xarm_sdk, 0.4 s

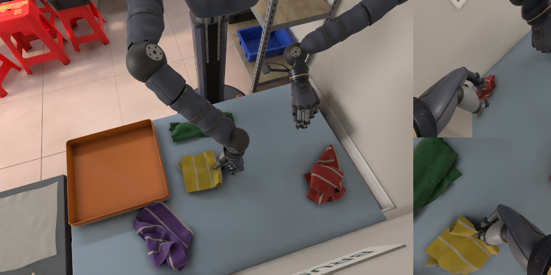R 549 -162 26, 1 -64 -77, -1 77 -64, 0, tips 14 37 125, 24 48 125, 5 50 125, -10 43 56, -22 41 51. L 509 132 133, 42 1 -91, -90 16 -41, 25, tips 15 -26 124, 24 -67 126, 6 -67 126, -10 -40 66, -21 -39 60. Base. Camera 829 -262 847, -44 10 -89, 28 96 -3
right.set_servo_cartesian([548.7, -161.8, 25.6, -140.3, 0.0, -179.4])
right.set_gripper_position(0)
right.move_thumb(13.6, 36.8, 125.0)
right.move_index(23.9, 48.0, 124.9)
right.move_middle(5.4, 50.0, 125.1)
right.move_ring(-9.7, 42.6, 55.9)
right.move_little(-21.7, 41.5, 51.1)
left.set_servo_cartesian([509.3, 132.3, 132.7, -155.5, 4.4, -98.4])
left.set_gripper_position(225)
left.move_thumb(15.1, -26.5, 124.2)
left.move_index(23.6, -66.8, 125.5)
left.move_middle(6.5, -66.9, 125.5)
left.move_ring(-9.7, -40.1, 65.9)
left.move_little(-20.9, -39.4, 59.7)
base.move(0.0, 0.0, 0.0)

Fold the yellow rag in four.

right.set_servo_cartesian([548.0, -160.7, 25.4, -140.3, 0.0, -179.4])
right.set_gripper_position(178)
right.move_thumb(14.9, 28.9, 124.2)
right.move_index(23.3, 66.6, 126.1)
right.move_middle(6.1, 65.3, 125.7)
right.move_ring(-9.7, 41.5, 62.8)
right.move_little(-20.8, 39.3, 58.3)
left.set_servo_cartesian([509.3, 132.2, 132.8, -155.5, 4.4, -98.5])
left.set_gripper_position(223)
left.move_thumb(15.3, -26.9, 125.0)
left.move_index(23.6, -67.2, 125.5)
left.move_middle(6.5, -67.3, 125.5)
left.move_ring(-9.7, -40.4, 65.8)
left.move_little(-20.7, -39.5, 59.9)
